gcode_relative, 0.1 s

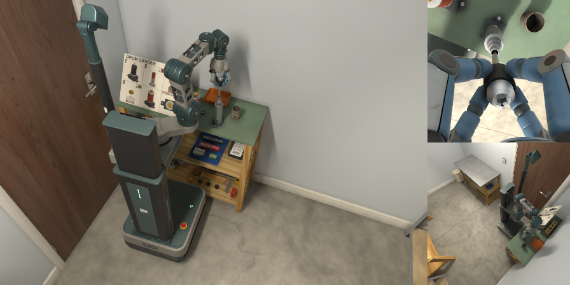R 371 -250 314, 5 -4 -100, -40 -91 2, 29, tips 0 -23 157, 23 0 156, 0 24 157, -25 0 157. Base. Camera -997 -600 1449, 63 17 -76, 29 -96 3

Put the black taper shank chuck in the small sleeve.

G91 G1 X0.0 Y-0.2 Z-3.7 A0.0 B0.0 C0.0 S13.8
